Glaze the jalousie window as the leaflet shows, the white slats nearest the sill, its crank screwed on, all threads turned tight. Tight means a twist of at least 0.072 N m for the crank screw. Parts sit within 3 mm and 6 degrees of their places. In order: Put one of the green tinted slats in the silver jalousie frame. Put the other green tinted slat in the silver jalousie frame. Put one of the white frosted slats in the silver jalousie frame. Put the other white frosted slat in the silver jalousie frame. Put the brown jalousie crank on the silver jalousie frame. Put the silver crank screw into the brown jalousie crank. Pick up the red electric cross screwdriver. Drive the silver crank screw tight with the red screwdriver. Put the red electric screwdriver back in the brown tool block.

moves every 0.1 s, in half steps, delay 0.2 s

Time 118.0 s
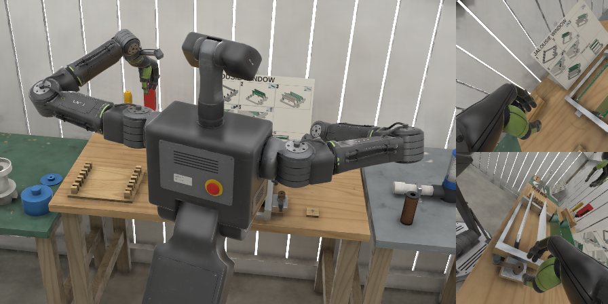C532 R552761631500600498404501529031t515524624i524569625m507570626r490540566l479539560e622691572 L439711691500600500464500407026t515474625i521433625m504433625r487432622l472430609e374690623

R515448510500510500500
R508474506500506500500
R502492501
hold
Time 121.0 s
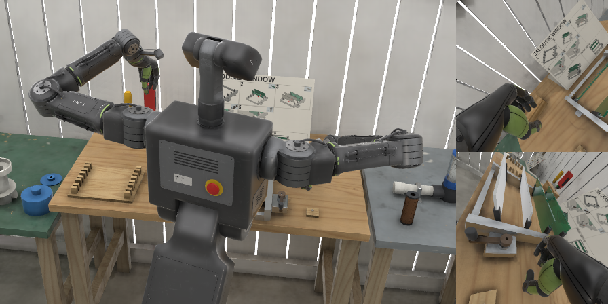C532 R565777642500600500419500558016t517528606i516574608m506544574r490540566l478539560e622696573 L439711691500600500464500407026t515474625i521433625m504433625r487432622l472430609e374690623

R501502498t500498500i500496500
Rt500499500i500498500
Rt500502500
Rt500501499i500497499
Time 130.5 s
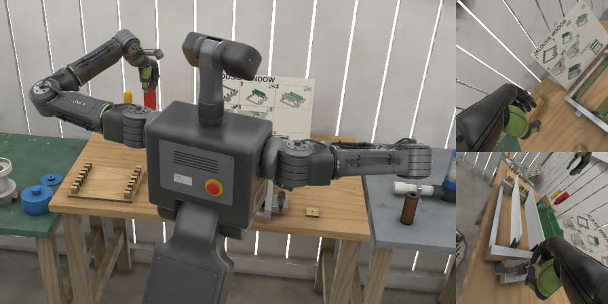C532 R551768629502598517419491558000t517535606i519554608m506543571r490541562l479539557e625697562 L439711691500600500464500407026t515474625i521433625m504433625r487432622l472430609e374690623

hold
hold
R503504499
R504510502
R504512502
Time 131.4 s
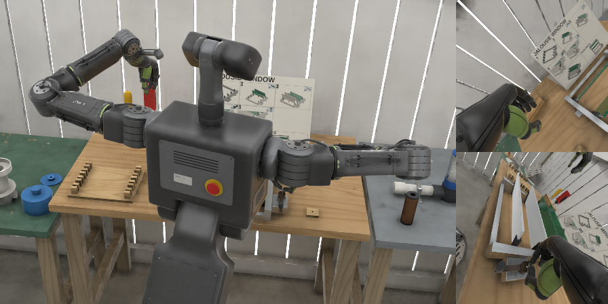C532 R551771629502599517419491558000t517535606i519554608m506543571r490541562l479539557e625698562 L439711691500600500464500407026t515474625i521433625m504433625r487432622l472430609e374690623

R496504500
R496502498
R498500495
R502500496
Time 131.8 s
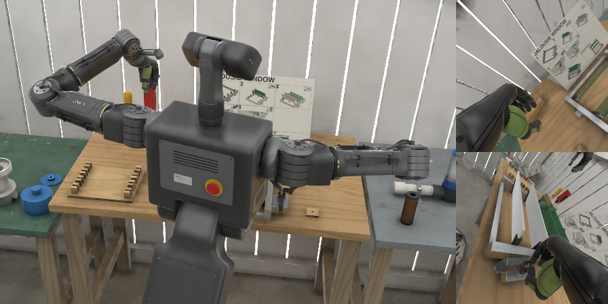C532 R551772630502599517419491558000t517536606i519554608m506543571r490541562l479539557e624699563 L439711691500600500464500407026t515474625i521433625m504433625r487432622l472430609e374690623

R503502499
hold
R500502500
hold
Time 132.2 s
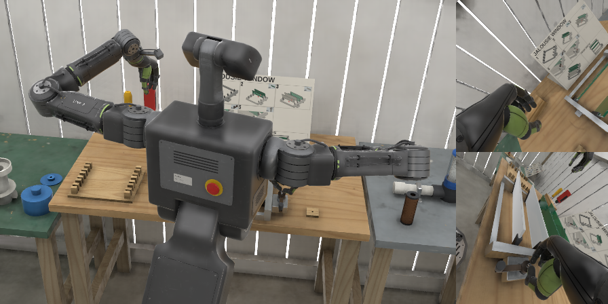C532 R551772629502598517419491558000t517536606i519554608m506543571r490541562l479539557e625699563 L439711691500600500464500407026t515474625i521433625m504433625r487432622l472430609e374690623

hold
R499502497495500502500
R499504497488500501500
R500506500486500501500
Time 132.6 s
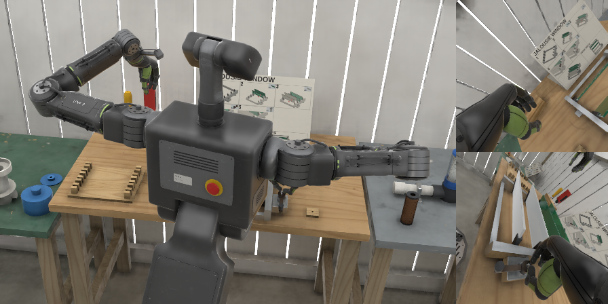C532 R551772629502599517419491558000t517536606i519554608m506543571r490541562l479539557e624699563 L439711691500600500464500407026t515474625i521433625m504433625r487432622l472430609e374690623

R500506504486500501500t501502499
R500506504488500501500
R503508504491500500500e493490521
R503506504i500499500
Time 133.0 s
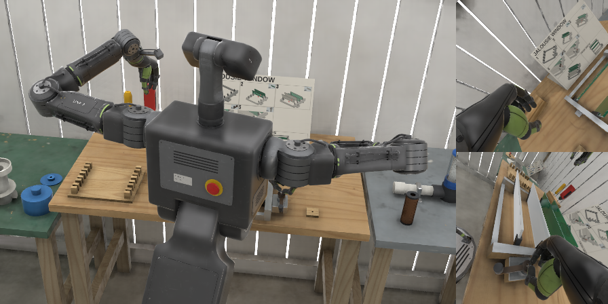C532 R551773629500600506419497558000t517536606i519554608m506543571r490541562l479539557e624696567 L439711691500600500464500407026t515474625i521433625m504433625r487432622l472430609e374690623

R502506505
R502506501
R504506497500500500500
R503508495
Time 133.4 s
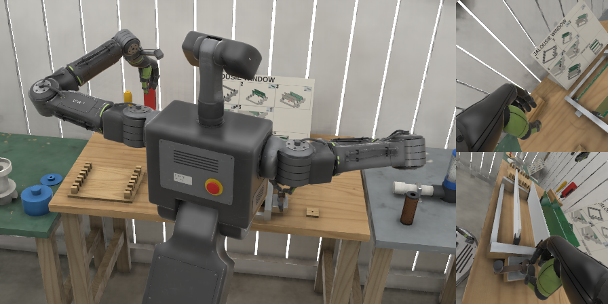C532 R551774630500600503419498558000t518536605i519554608m506543571r490541562l479539557e623695570 L439711690500600500464500407026t515474625i521433625m504433625r487432622l472430609e374690622

R502508492
R499506493
R496506495
R495506497
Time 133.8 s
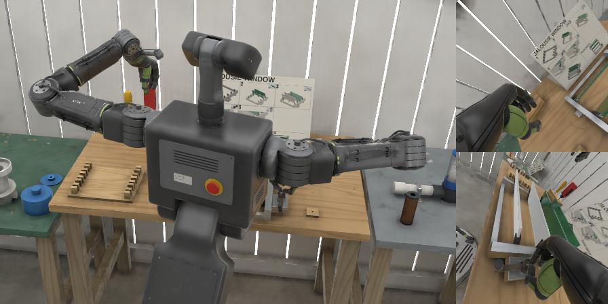C532 R552774630500600504419498558000t518536605i519554608m506543571r490541562l479539557e623695569 L439711691500600500464500407026t515474625i521433625m504433625r487432622l472430609e374690622

R496506500
R498506499
R503506499t500501500
Ri500499500
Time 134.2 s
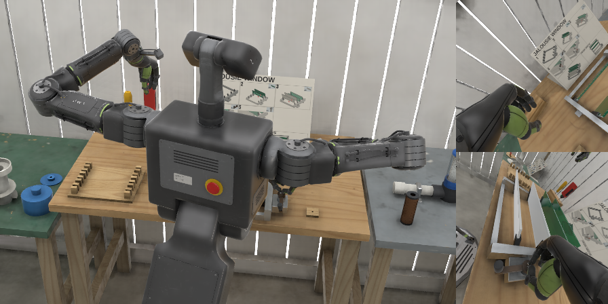C532 R551774630500600503419498558000t518536605i519554608m506543571r490541562l479539557e623695570 L439711690500600500464500407026t515474625i521433625m504433625r487432622l472430609e374690622

Rt500499500i500501500
Rt500496502i500504500
Rt500494502i499506500
hold
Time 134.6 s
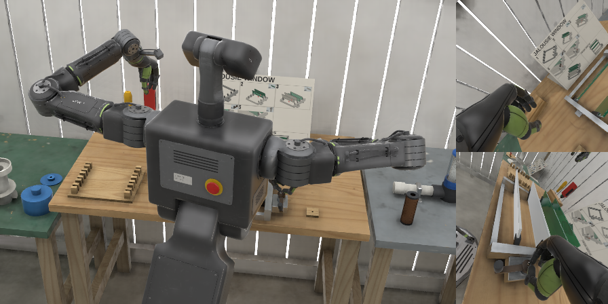C532 R551774630500600503419498558000t518536605i519554608m506543571r490541562l479539557e623695570 L439711691500600500464500407026t515474625i521433625m504433625r487432622l472430609e374690622

Rt500498499
hold
R501500498t500501499i500502501
R501496498t500502500
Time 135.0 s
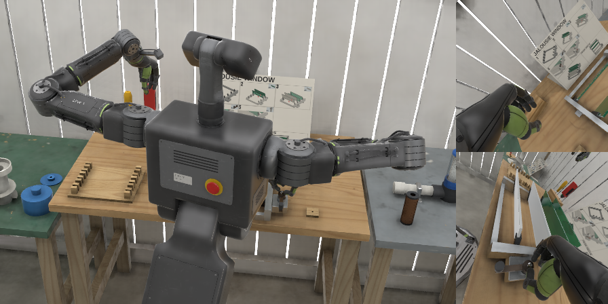C532 R551774630500600503419498558006t518530606i518559607m506543571r490541562l479539557e623695570 L439711691500600500464500407026t515474625i521433625m504433625r487432622l472430609e374690622

R501490498t500502500
R504480500i499502500m500500501r500500501l500500501
R509474500m500500502r500500502
R511480501t500499501l500500502
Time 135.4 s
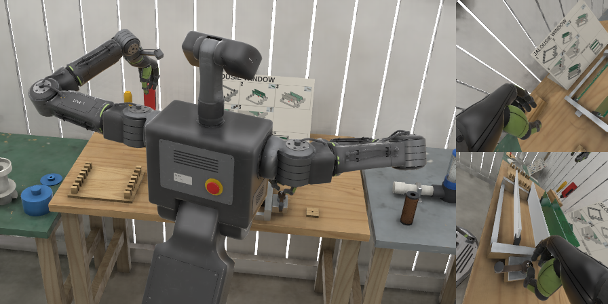C532 R551773630500600503419498558005t518533605i518561608m506543571r490541562l479539557e623695569 L439711691500600500464500407026t515474625i521433625m504433625r487432622l472430609e374690622

R511490501m500500502r500500502
R506494501m500500502
R502496501
R500498500r500499501
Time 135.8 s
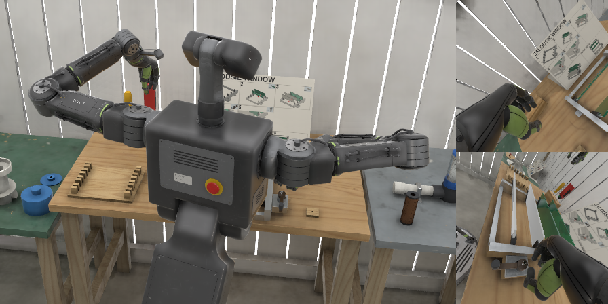C532 R554769630500600503419498558006t518532606i518562608m506543573r490541565l478539559e624693567 L439711691500600500464500407026t515474625i521433625m504433625r487432622l472430609e374690622

Rl501500501
R501500498
hold
R501498498t500498500i500502499 L499500502t500505500i500495500m500494500r501495500l500494500
R504488497500502500500 L495502522500494500500t500517500i500483500m500485500r501485500l500483500
R511474497500506500500t500498500i500502500 L493504548500488500500t500519500i500482500m500484501
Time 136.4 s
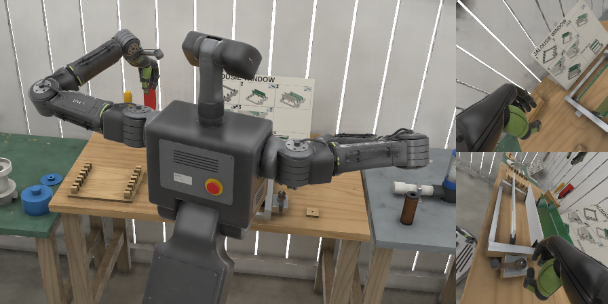C532 R554769630500600503419498558006t518532606i518563608m506543574r490540566l479539560e624692567 L439711691500600500464500407026t515474625i521432625m504433625r487432622l472430609e374690622

R530462495500516500500 L488506573500482500500m500486500r500487500l501489500
R550452490499528502500 L484508594500476500500r500492500
R570442487499540502500 L482510606501472503500i500498500l500497499
R583434485499546502500 L481512612501470503500
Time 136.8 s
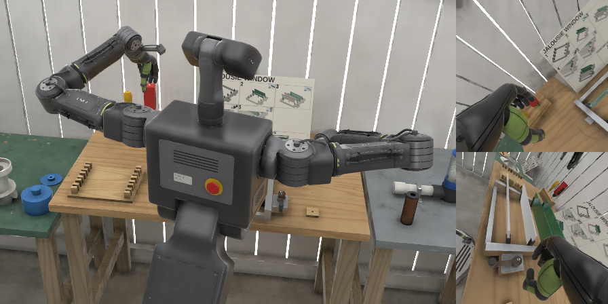C532 R558762630501600503424498565010t518530606i518565608m506543574r490540566l479539560e625690562 L436712703501600500474500404062t515492625i521414625m504415626r488416622l473413610e377691628

R590430484497548501500 L483512604502474501500
R592428485497550501500 L485514589502478501500l499497499
R590428484497552501500 L486520569504482502500l499497499
R593428483497552501500 L490526553504486502500
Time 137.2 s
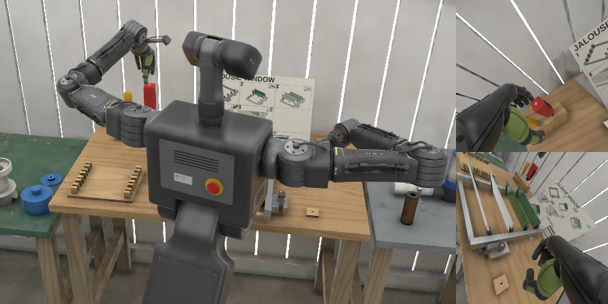C532 R576747627500600502451498587010t518529606i518565608m506543574r490540566l479539560e626688542 L433714726500600499493499400065t515494625i521413625m504413625r488413622l473414610e389693642

R593430483498552499500 L494532528502492501500
R593430483498552499500 L498532508
R592430485499552502500 L498524499
R589430486499550502500 L499514497
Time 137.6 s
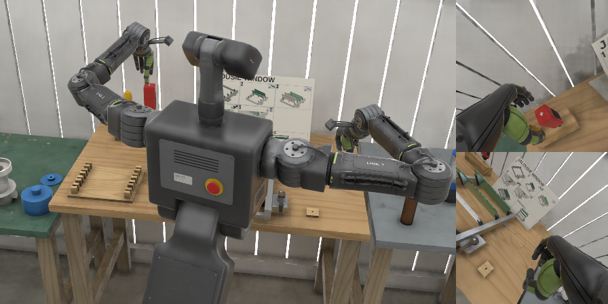C532 R596732623501600501489499599010t518529606i518565608m506543574r490540566l479539560e624689528 L431720736500600499502499400065t515494625i521413625m504413625r488412622l473414610e395694648

R582436487497546501500 L501508498
R570448487498538499500
R552460491498528499500
R537470495498520499500
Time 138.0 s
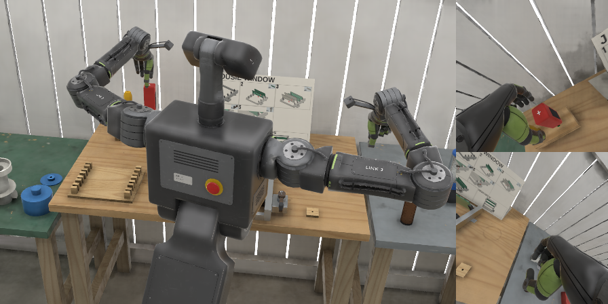C532 R615718620499600501525500597010t518529606i518565608m506543574r490540566l479539560e623689524 L431723736500600500502500400065t515494625i521413625m504413625r488412622l473414610e395696648

R520484497498512499500
hold
hold
hold
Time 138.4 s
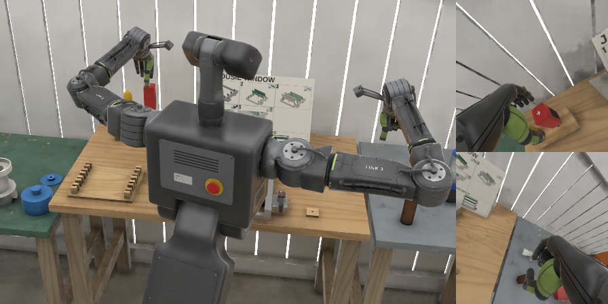C532 R622712619499600500537501593010t518529606i518565608m506543574r490540566l479539560e623688525 L431723736500600500502500400065t515494625i521413625m504413625r488412622l473414610e395696648

hold
L503518504
L506536510498502499500t500496500i500505500m500505500r500505500l499500499
L505548507l499500499
L503550504499500497500i500505500m500505500
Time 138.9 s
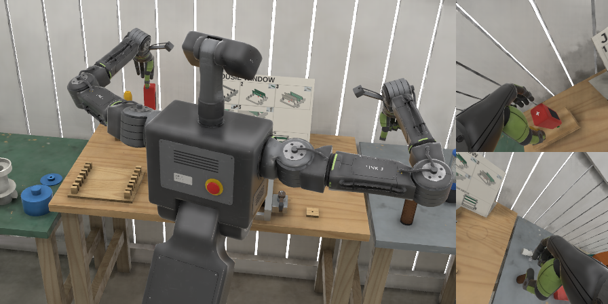C532 R622712619500600500537501593010t518529606i518565608m506543574r490540566l479539560e623688525 L432726737500600499502499400065t515494625i521413625m504413625r488413622l473414610e395696648

L501552498t500496500i500503500m500503500r500503500l499498499
L499548497t500498500m500501500l499500498
L499542497t501488499i500507500m500503500
L498530499t500496500i500503500m500502500l500500498
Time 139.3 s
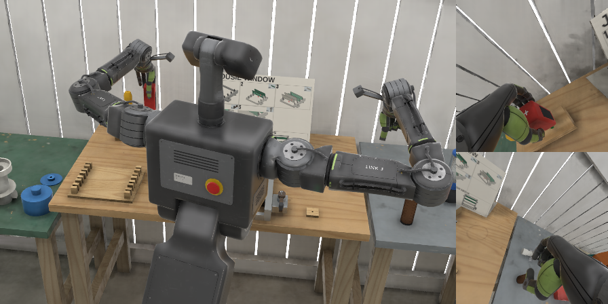C532 R622712619500600500537501593010t518529606i518565608m506543574r490540566l479539560e623688525 L433737738501600498501498400055t515489625i521419625m504419625r488418622l473417611e395700648

L499516497t499500500i500499500m501500500
Lt499505500m500499500
Lt500503500
Lt500495500i500505500m500505500r500505500l500506500
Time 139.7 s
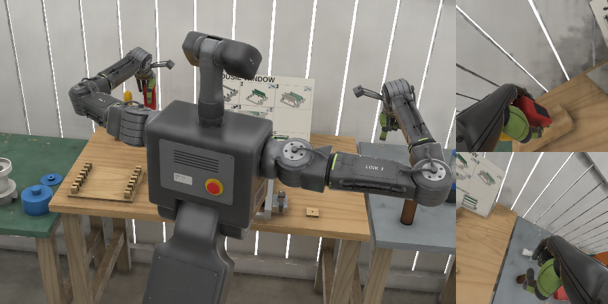C532 R622712619500600500537501593010t518529606i518565608m506543574r490540566l479539560e623688525 L433742738501600498501498400048t515485625i521421625m504420625r488419622l473417609e395702647

Lt500495500i500505500
Lt500495500i500505500m500505500r500505500l500506500
Lt500496500i500506500m500505500r500505500l500506500
Lt500496500m500505500r500505500l500505500
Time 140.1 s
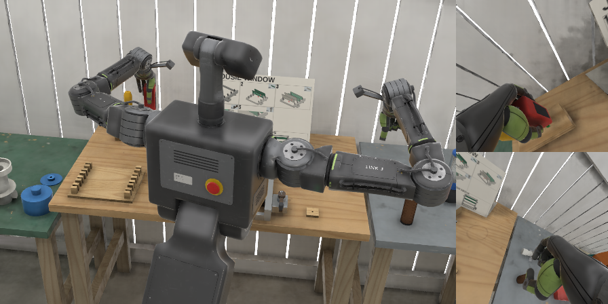C532 R622712619500600500537501593010t518529606i518565608m506543574r490540566l479539560e623688525 L433742738501600499501498400043t515482625i521424626m504424625r488423622l473422609e395702647

Lt500501500i500506500m500505500r500505500l500505500
Lt501493498i500503499m500501499r500506500l500504500
Lt502479495i499509497m500503498
Lt503466490i499514496m500506498
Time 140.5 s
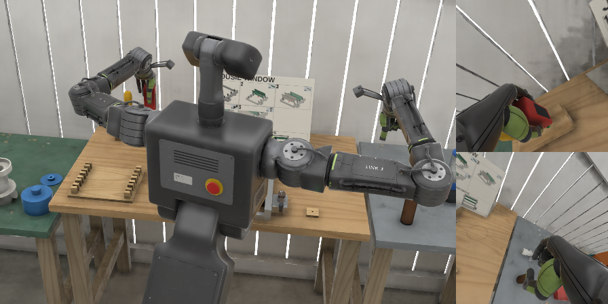C532 R622712619500600500537501593010t518529606i518565608m506543574r490540566l479539560e623688525 L433742738501600499501499400039t515483625i521429626m504428626r488429622l473428609e395702647

Lt503466489i499517495m500509497
Li500519495m500510497r500506498l500501500
Li500520495m501511497
Lt502468490
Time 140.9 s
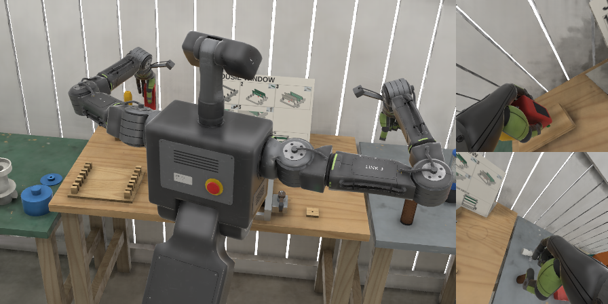C532 R622712619500600500537501593010t518529606i518565608m506543574r490540566l479539560e623688525 L433742738501600498501498400036t516478624i521427625m504427625r488431622l473430609e395702647

Li499520495
hold
L500498500
L500486500
L500472500
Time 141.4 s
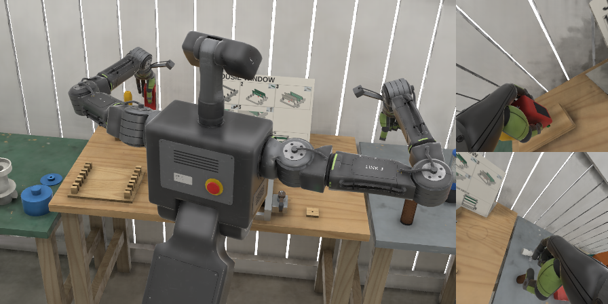C532 R622712619500600500537501593010t518529606i518565608m506543574r490540566l479539560e623688525 L433742738501600498501498400036t516478624i521427625m505427625r487433621l473431609e395702647

L500452500
L499438497
L501420498
L506408494500502500500e507466508
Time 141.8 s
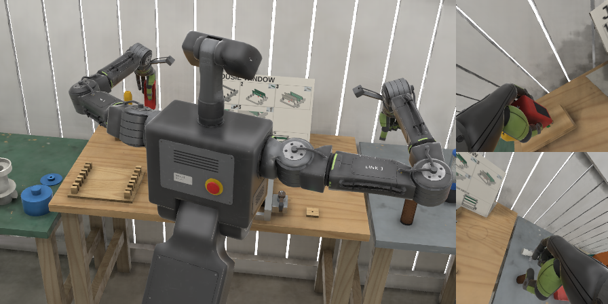C532 R622712619500600499537501593010t518529606i518565608m506543574r490540566l479539560e623688525 L433737738501600498501498400036t516478624i521427625m505427625r487433621l473431609e395701648

L523406478500504500500t501468489
L544416460500506500500
L561438444502510501500
L570458435500512500500
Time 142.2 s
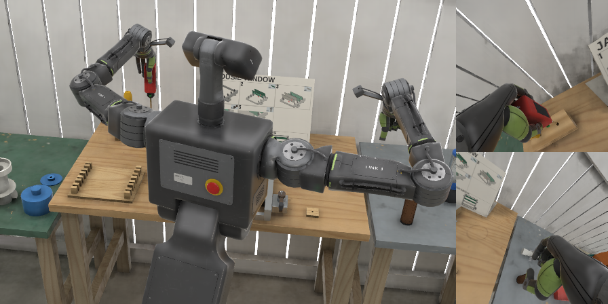C532 R622713619500600499537501593010t518529606i518565608m506543574r490540566l479539560e623689525 L435719736501600498500498400036t516478624i521427625m505427625r487433621l473431609e397694649

L576476429500512500500
L580486427500510500500
L580492427498512499500
L580496425498512499500e512492511
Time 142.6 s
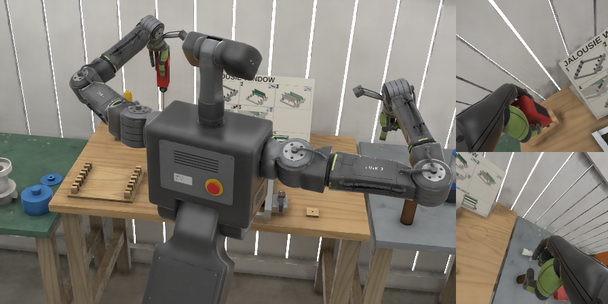C532 R622712619500600499537501593010t518529606i518565608m506543574r490540566l479539560e623688525 L449709723501600499492500400036t516478624i521427625m505427625r487433621l473431609e397692650

L580498427498512499500
L580498427498512499500
L580498427498512499500
L580498427500512500500
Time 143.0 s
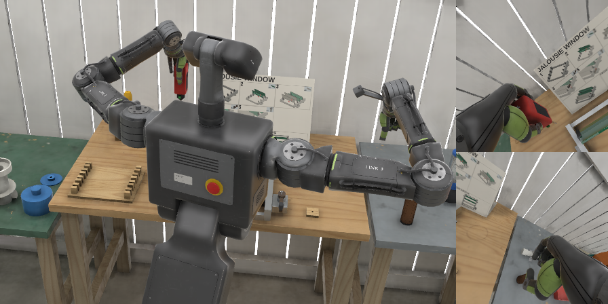C532 R622712619500600499537501593010t518529606i518565608m506543574r490540566l479539560e623688525 L466708707500600499484499401036t516478624i521427625m505427625r487433621l473431609e399692651

L580498427500512500500
L578498426500512500500
L578498426500512500500t500468489m500511497e554490526
L578498426498512499500e561484526
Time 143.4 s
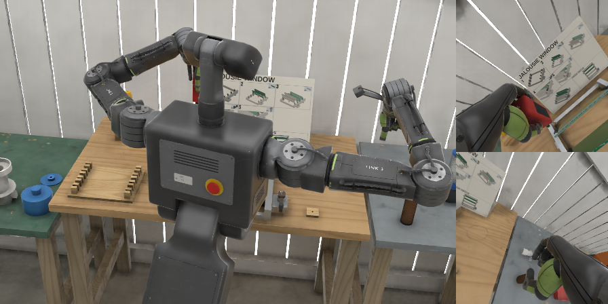C532 R622712619500600499537501593010t518529606i518565608m506543574r490540566l479539560e623688525 L484708691500600499475500403036t516478624i521427625m505427625r487433621l473431609e408692657

L580496427498512499500e565470523
L577496428500512500500e567464519
L577496428500512500500e569452514
L578498426500512500500e578458512
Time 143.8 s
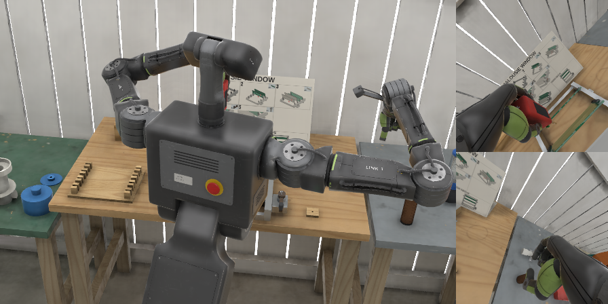C532 R622713619500600499537501593010t518529606i518565608m506543574r490540566l479539560e623689525 L501708675500600499466499406036t514478624i521428625m504427625r487433621l473431609e421688662

L577498428500512500500e576454506
L577498428500512500500e580460502
L575496427501512498500e588470497
L576500425499512497500e591476491
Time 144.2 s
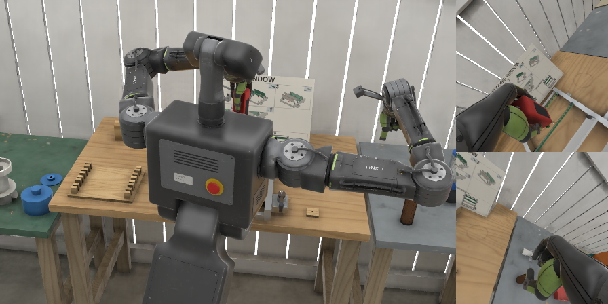C532 R622713619500600499537501593010t518529606i518565608m506543574r490540566l479539560e623688525 L518708659500600500458499409036t514478624i521428625m504427625r487433621l473431609e438678664

L576502429498512499500e586464482
L572502432500512500500e583462476
L562506438501510498500e576480477
L553510447501508498500e568496479
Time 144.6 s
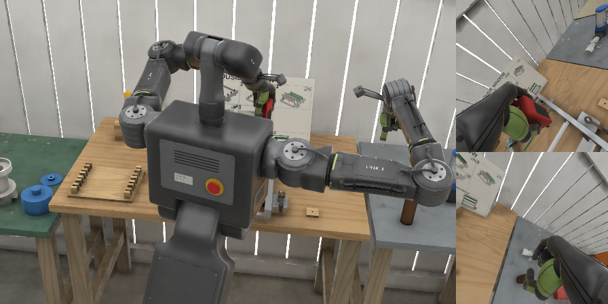C532 R622713619500600499537501593010t518529606i518565608m506543574r490540566l479539560e623688525 L535709644500600499450499413036t514478624i521428625m504427625r487433621l473431609e457671662

L545512458500508500500e555502482
L536516462500506500500e547506484
L527528471501504498500e534512491
L517538482501504498500e522518496
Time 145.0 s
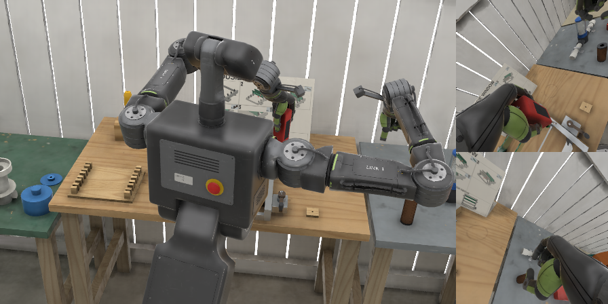C532 R622713619500600499537501593010t518529606i518565608m506543574r490540566l479539560e623688525 L548711632499600500444499417036t514478624i521428625m504427625r487433621l473431609e472669657

L505544491e511522501
L498544495e504524505
L496534498e503518504
L496524498e501512503
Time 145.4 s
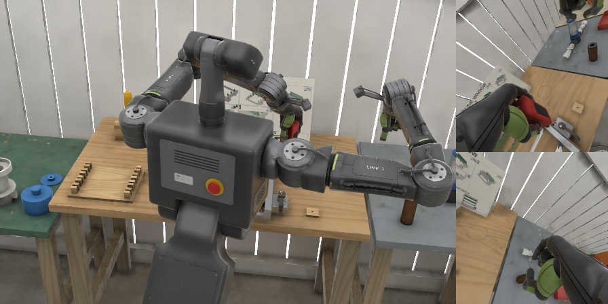C532 R622713619500600499537501593010t518529606i518565608m506543574r490540566l479539560e623688525 L553719627500600500442500419036t514478624i521428625m504427625r487433621l473431609e478673656

L498514499
L498508499
hold
L496500500
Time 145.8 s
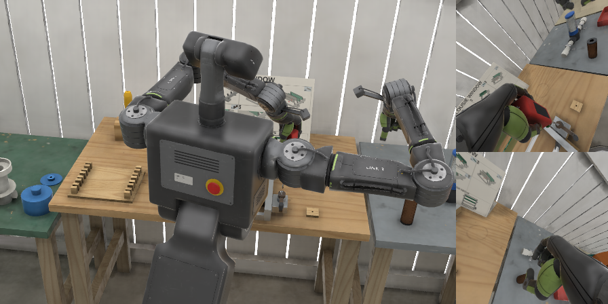C532 R622713619500600500537501593010t518529606i518565608m506543574r490540566l479539560e623688525 L553726627500600500442500419036t514478624i521428625m504427625r487433621l473431609e479676656

Lt503468489r501503499
hold
hold
hold
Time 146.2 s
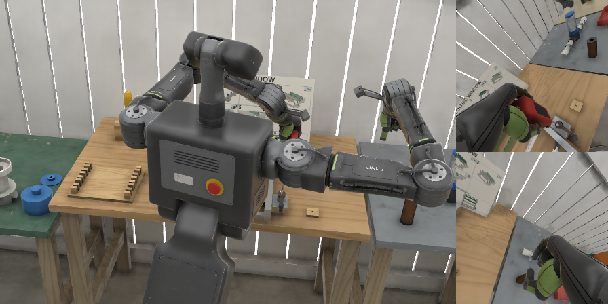C532 R622713619500600500537501593010t518529606i518565608m506543574r490540566l479539560e623688525 L553726627500600500442500419036t514478624i521428625m504427625r487433621l473431609e479676657

hold
hold
L496498500
hold
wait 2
